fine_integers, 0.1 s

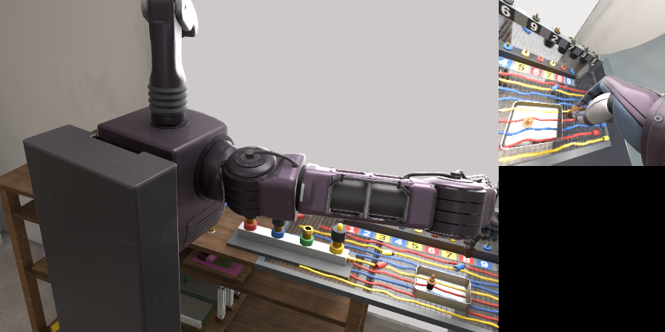R 517 -497 165, 0 0 -100, 93 -38 0, 1, tips 12 30 105, 13 52 106, 6 37 56, -8 35 50, -18 34 46. Base. Camera -490 -497 773, 76 46 -45, 54 -84 5
51730,-49672,16462,26082,17496,-26,129,1241,3044,10482,1280,5196,10578,568,3669,5619,-846,3492,5039,-1768,3389,4565,0,0,0

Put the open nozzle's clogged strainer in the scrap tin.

51831,-49588,14281,26096,17501,-31,0,1327,3637,10302,1335,4664,10445,564,3674,5638,-860,3524,5009,-1726,3394,4577,2,-17,0
